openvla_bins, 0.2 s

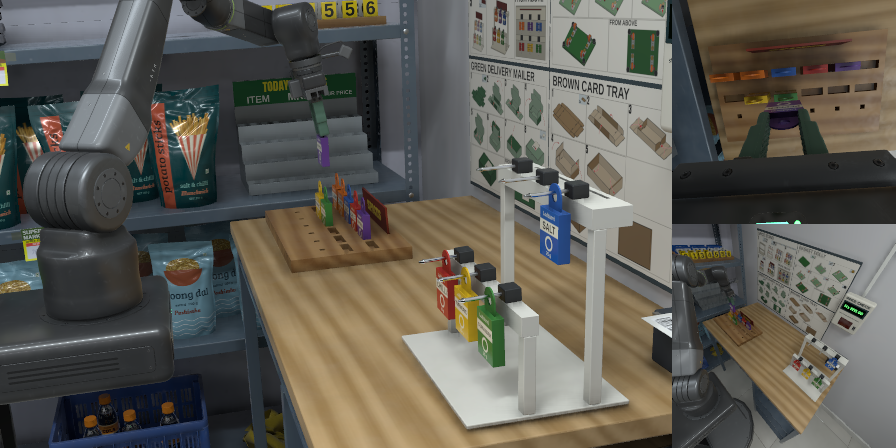R -30 -203 1747, 23 93 30, 20 25 -95, 31. Base. Camera 504, -6 -96 -27

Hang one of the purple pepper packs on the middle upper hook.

136 131 91 128 128 128 50 128 128 128
